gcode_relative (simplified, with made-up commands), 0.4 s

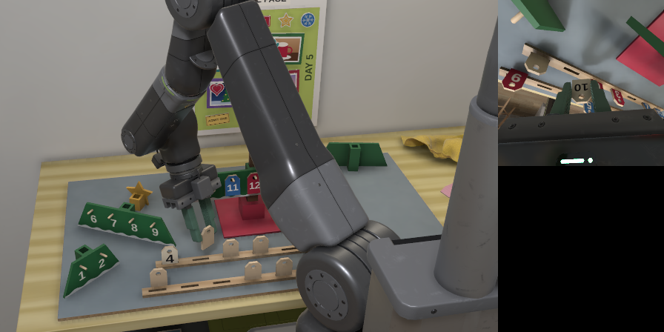R 439 158 71, -28 -20 -94, 60 -80 -1, 30. Base. Camera -545 274 838, 83 -17 -53, -19 -98 1

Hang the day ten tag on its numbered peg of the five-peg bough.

G91 G1 X10.9 Y-10.5 Z16.0 A0.2 B-0.6 C37.3 S0.0
